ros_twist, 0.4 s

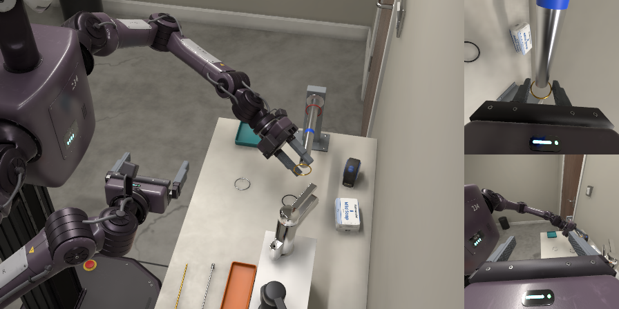R 375 -143 439, 1 98 -21, 100 -1 2, 110. L 645 160 173, 77 -48 -41, 47 0 88, 45. Camera 703 -902 1303, -15 68 -72, 98 21 -1

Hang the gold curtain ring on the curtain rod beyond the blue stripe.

right_twist: {linear: {x: 0.000, y: 0.001, z: 0.000}, angular: {x: 0.00, y: 0.00, z: 0.00}}
right_gripper: {position: 0.110}
left_twist: {linear: {x: 0.002, y: 0.101, z: 0.002}, angular: {x: 0.00, y: 0.00, z: 0.00}}
left_gripper: {position: 0.039}
